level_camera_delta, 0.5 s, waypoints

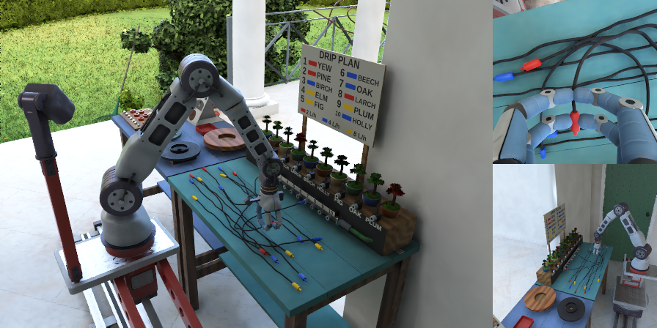R 80 865 1197, 0 100 0, -37 1 93, 0, tips 18 -8 131, 18 5 131, -18 11 129, -18 -11 130. Base. Camera 915, 0 46 89, 100 0 0

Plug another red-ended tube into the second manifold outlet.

R579486584500484500500t500516487i500477481m500479486r500523484
